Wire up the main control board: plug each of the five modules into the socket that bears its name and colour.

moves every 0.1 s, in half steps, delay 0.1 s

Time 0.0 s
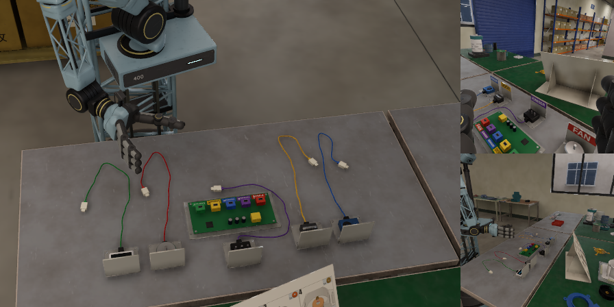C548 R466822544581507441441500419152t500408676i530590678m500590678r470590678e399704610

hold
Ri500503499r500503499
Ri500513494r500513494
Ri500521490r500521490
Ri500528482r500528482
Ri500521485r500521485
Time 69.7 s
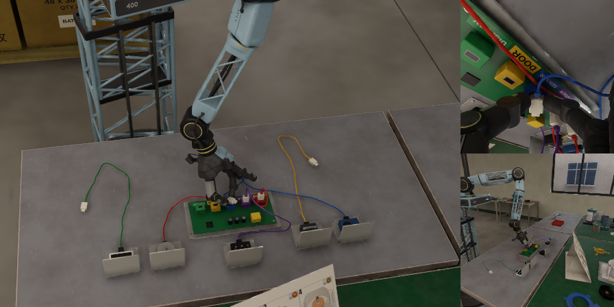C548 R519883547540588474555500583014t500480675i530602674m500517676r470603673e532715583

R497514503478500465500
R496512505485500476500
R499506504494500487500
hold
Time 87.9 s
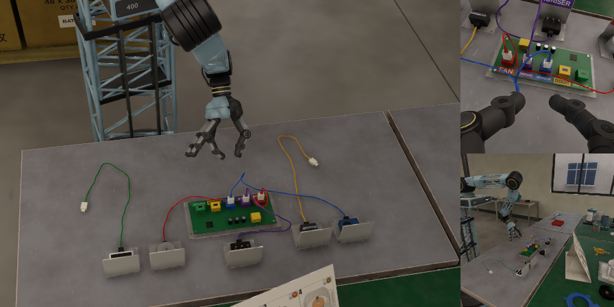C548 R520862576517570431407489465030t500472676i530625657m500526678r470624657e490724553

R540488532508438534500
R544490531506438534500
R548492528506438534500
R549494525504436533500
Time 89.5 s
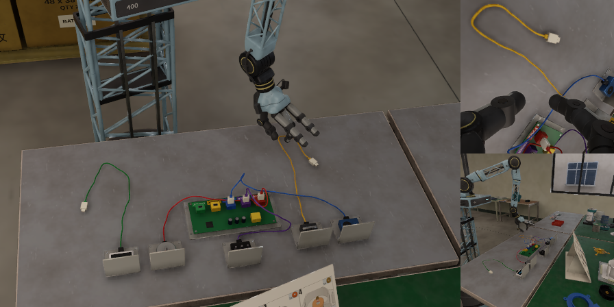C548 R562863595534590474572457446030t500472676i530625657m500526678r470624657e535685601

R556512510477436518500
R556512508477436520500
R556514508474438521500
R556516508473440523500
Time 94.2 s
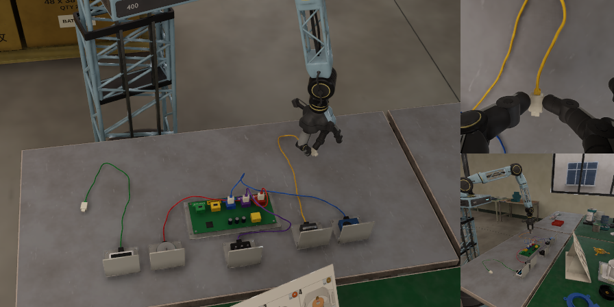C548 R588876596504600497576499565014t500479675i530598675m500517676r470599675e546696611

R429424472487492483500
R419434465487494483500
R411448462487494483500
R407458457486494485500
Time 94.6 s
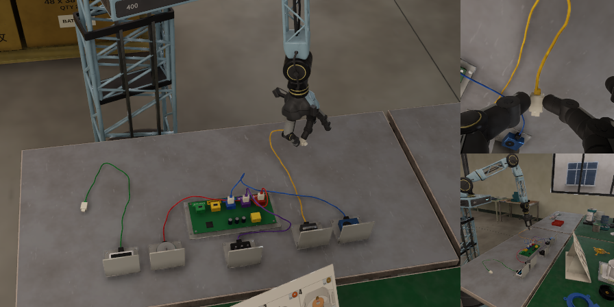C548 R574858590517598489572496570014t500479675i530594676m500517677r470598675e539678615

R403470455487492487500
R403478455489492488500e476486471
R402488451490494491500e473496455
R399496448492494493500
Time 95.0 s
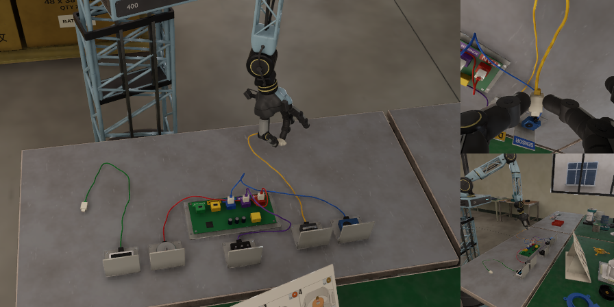C548 R555850580528594482567495574014t500479675i530594676m500517677r470598675e533671612

R401504448493494496500
R404508447496494499500
R406516446497494503500
R407522444500494506500
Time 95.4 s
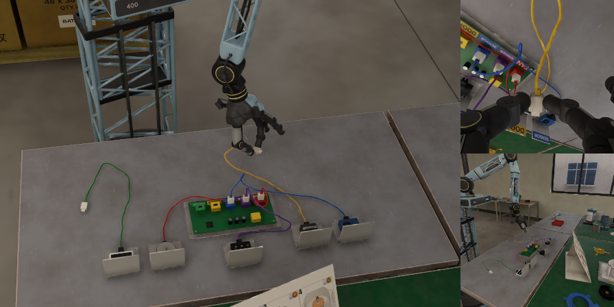C548 R535850570532592478564496577014t500479675i530594676m500517677r470598675e526672600

R411528443503494509500
R414532440505494510500
R419540439506494513500
R425546439508494515500
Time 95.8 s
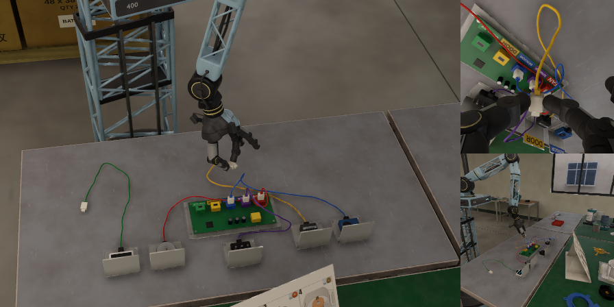C548 R519855559529594480561498579014t500479675i530594676m500517677r470598675e517678586

R433552440507494517500
R440556440509494518500
R456554450510494516500
R468548458510498514500
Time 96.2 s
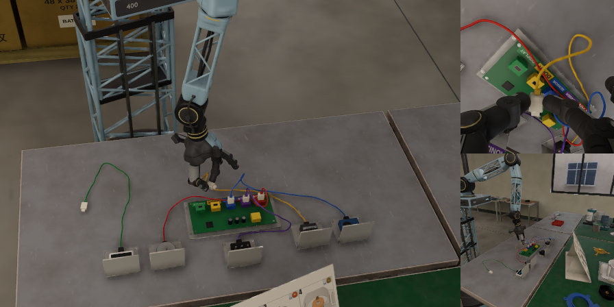C548 R502867546518598488557500582014t500479675i530594676m500517677r470598675e504686572

R481536475508500513500
R489520482505500510500
R499508491
hold
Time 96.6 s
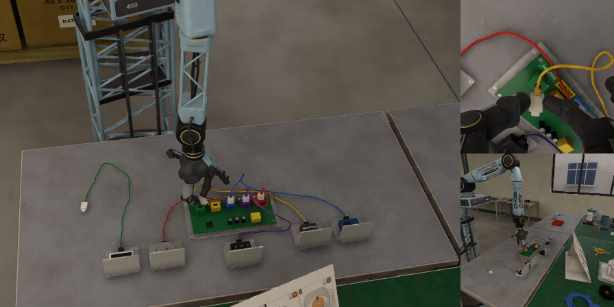C548 R497875539509599494555500583014t500479675i530594676m500517677r470598675e489691561

hold
hold
hold
R496510505
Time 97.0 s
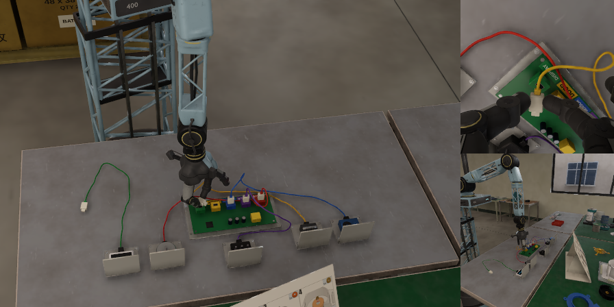C548 R498875539509599494555500583014t500479675i530594676m500517677r470598675e487691560

R492518510499500497500
R491526514497500495500
R492524510494500492500e578538526
R491522508493500489500e573536526
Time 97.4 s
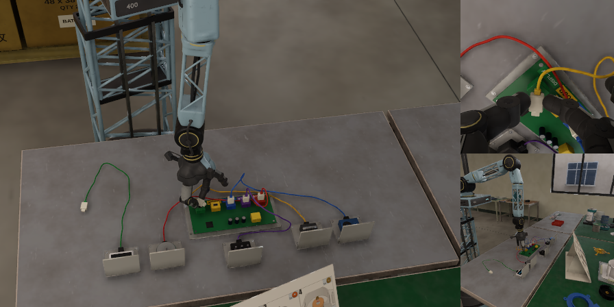C548 R496878540511599493555500583014t500479675i530594676m500517677r470598675e494695562

R494516504491500489500
R494514506487500481500
R494510504480498472500
R492508504477498467500
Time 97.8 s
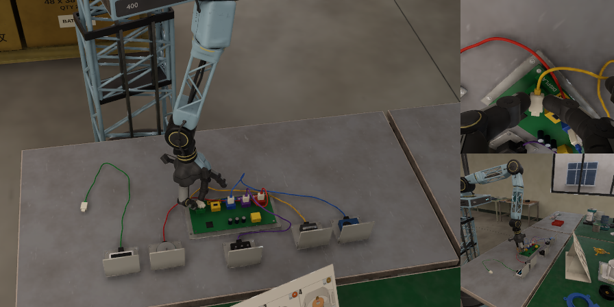C548 R495882542520597487556499583014t500479675i530594676m500517677r470598675e506702566

R495510503477500467500
R493512502477500467500
R494512504477500467500
R494514504477500467500
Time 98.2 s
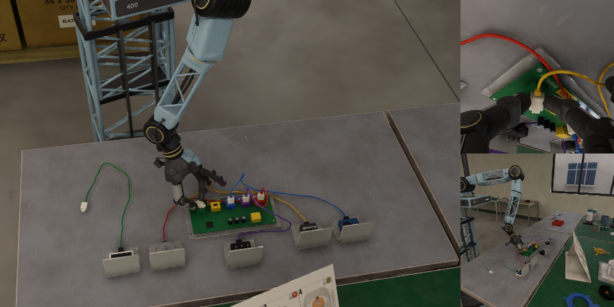C548 R495882542539589475556500583014t500480675i530594676m500517677r470598675e506713563

R496514505479500468500
R497512503486500479500
hold
hold
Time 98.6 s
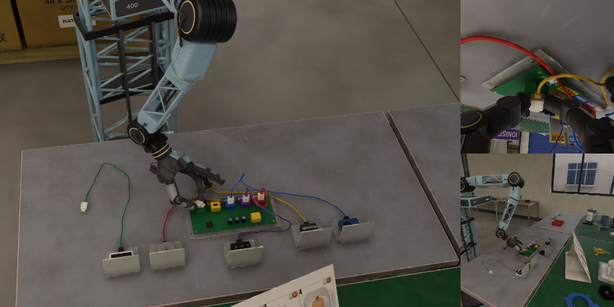C548 R494883542557573462556500583014t500480675i530594676m500518677r470598675e498726557

hold
R502500501t500509497i500502499m500487496r500501499
R503492499506500500500t500516494i500505498m500477490r500503498
R505478497521502499500t500522490i500504498m500468484r500502499
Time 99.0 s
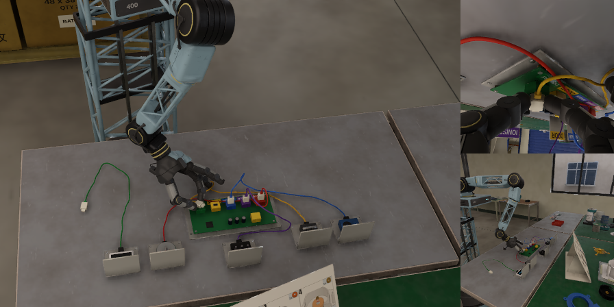C548 R494883542557572461556500583014t500480675i530594676m500517677r470598675e498726556

R504464495537508497500i500501500m500468484r500499500
R502460494547514499500i500498501
R504462495551520500500m500468484
R506464496552522502500i500498501r500497501
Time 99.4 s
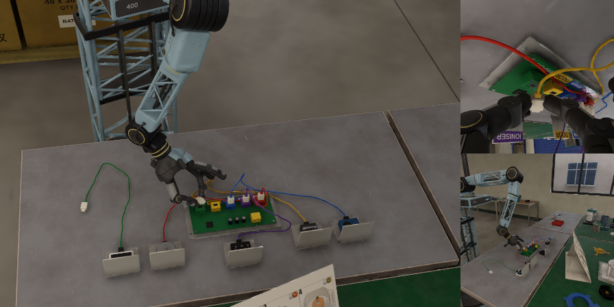C548 R495877542557578474560482578012t500481675i530597675m500517677r470598675e493714556

R506464496549530504500
R506464496547538505500e435426498
R508466496545546504500e410430491
R506468496543554504500e422442495
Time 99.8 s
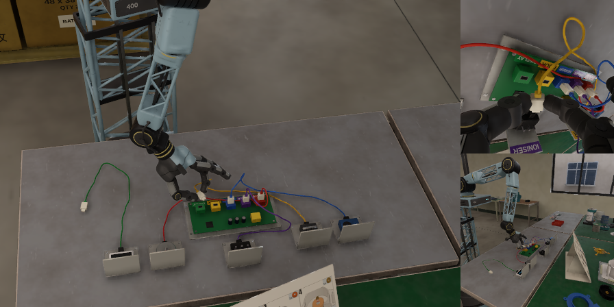C548 R496870542552585491574460554012t500481675i530595676m500517677r470596676e483698556

R507472498541560503500e451456503
R513480500537568502500
R512490502536576499500
R510496501533580496500
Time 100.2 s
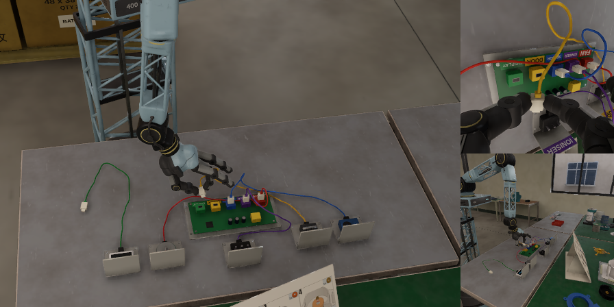C548 R498865541547588495588453505012t500481675i530595676m500517677r470596676e472689556

R510498501530580493500
R514500502528580490500
R511500504527582490500
R511500504523582489500
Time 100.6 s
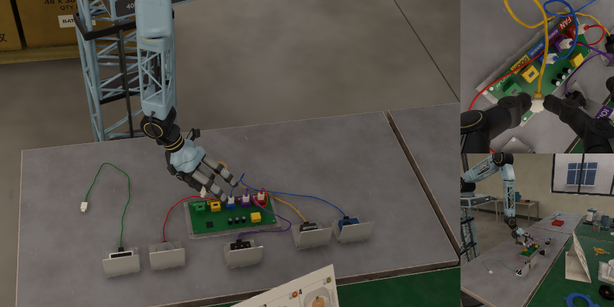C548 R500864541546588489572455447012t500481675i530595676m500517677r470596676e466688555

R511500504520582485500
R513502504518582483500e511512497
R512504502516582482500e514514496
R513506504515582482500e512518496
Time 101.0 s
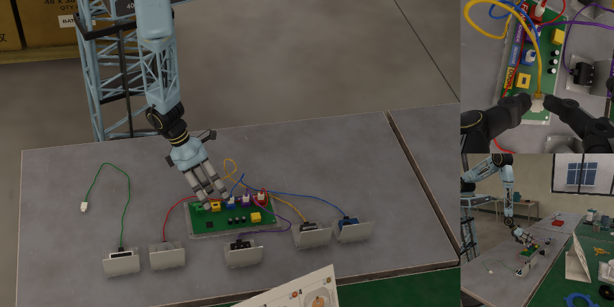C548 R503864541544587476524463410012t500481675i530595676m500517677r470596676e465689554

R513508504513582479500e509524492
R511510506510582476500e506532489
R513510504506582475500e502538486
R513512506504582474500e497548482
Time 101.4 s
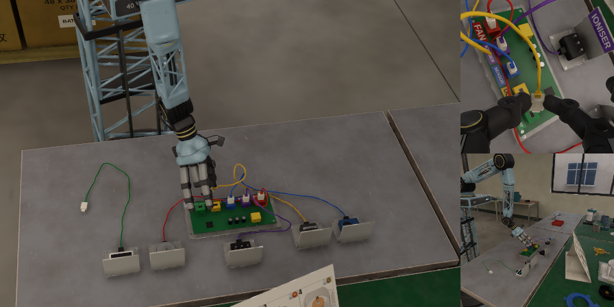C548 R505866541538584461464474410012t500481675i530595676m500517677r470596676e467693553

R511512506501580471500e494560481
R511512504494578468500e490578478
R511514506487574468500e493592477
R509512505480562470500e499600479
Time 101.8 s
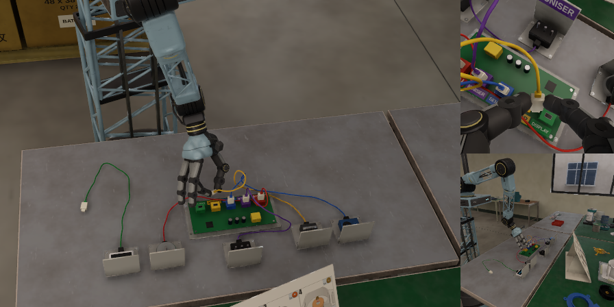C548 R507868542528579446421486440012t500481675i530595676m500517677r470596676e466705549

R507512504475546473500
R505510504475526481500
R504506501478512491500
R504502501
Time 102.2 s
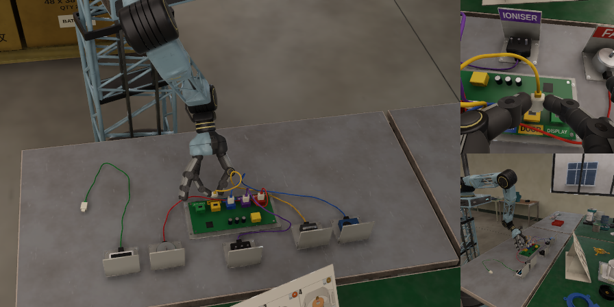C548 R508870543516565426402499479012t500481675i530595676m500517677r470596676e465724546

R502500501494500498500
R500500500
R500500500498500499500
hold
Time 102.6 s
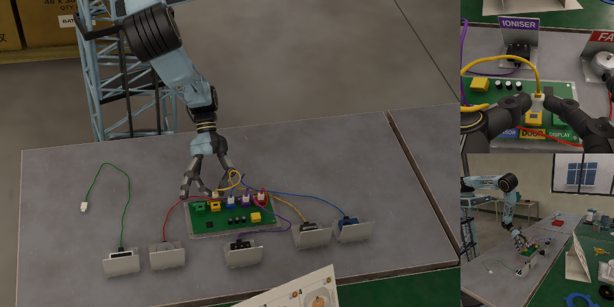C548 R508870543516560422402500480012t500481675i530595676m500517677r470596676e467729546

hold
hold
R501512498494502500500
R504522495486506498500
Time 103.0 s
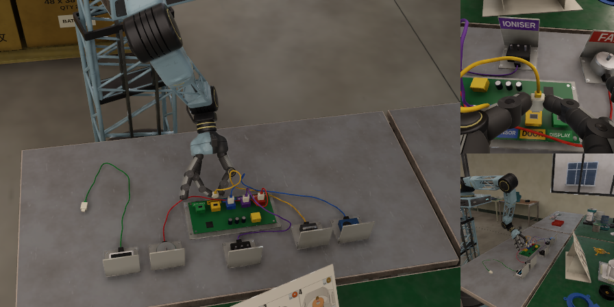C548 R508870543516560422402500480012t500481675i530595676m500517677r470596676e467729546

R506528496484506497500
R506524496484506497500
R503522497488504498500
R503518499492502499500
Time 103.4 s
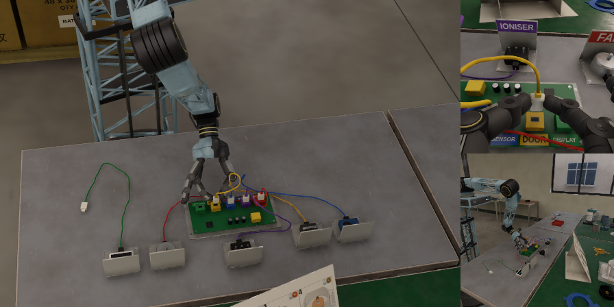C548 R509875542514552416401500484012t500481675i530595676m500517677r470596676e471740546

R500510500496502499500
hold
hold
hold
